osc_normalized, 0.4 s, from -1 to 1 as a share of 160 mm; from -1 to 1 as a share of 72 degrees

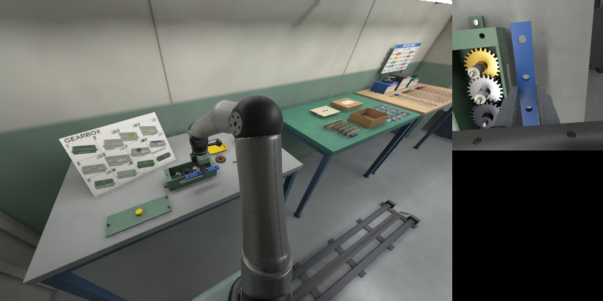R 542 -28 100, 0 0 -100, -100 0 0, 21. Base. Camera 9 112 651, 70 -35 -62, -45 -90 0

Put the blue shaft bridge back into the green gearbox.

[0.410, 0.234, 0.008, 0.000, 0.000, 0.000, 0.98, 0.000, 0.000, 0.000]
